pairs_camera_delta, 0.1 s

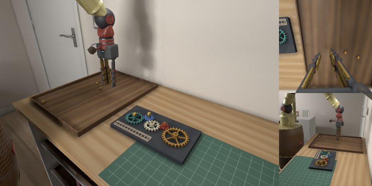R -141 -55 827, 0 88 47, -79 -29 55, 32. Camera 1277, 0 -88 -48

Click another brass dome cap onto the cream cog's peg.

position x=-37 y=-13 z=+40 rotation rx=+0.4 ry=-0.2 rz=+0.3
